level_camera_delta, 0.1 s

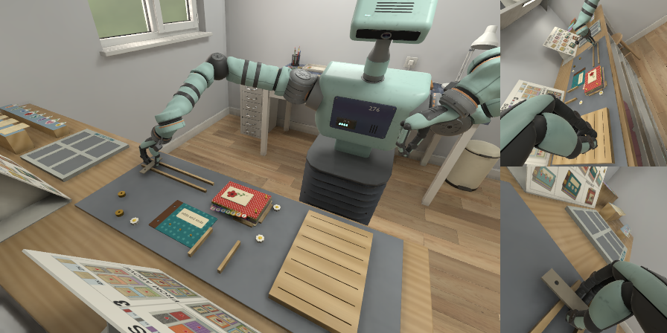R -338 496 705, -2 100 1, -94 -3 34, 17, tips 13 25 105, 18 54 105, 3 54 105. L 365 293 478, 0 100 0, 100 0 6, 0, tips 12 -34 104, 18 -42 105, 4 -41 105. Base. Camera 1345, 1 58 81, 100 -2 0

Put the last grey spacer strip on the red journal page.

R507474496500500500485t500505499i500497499m500498500 L500500500500500500500t501496499i500503499m500501500 B500500500
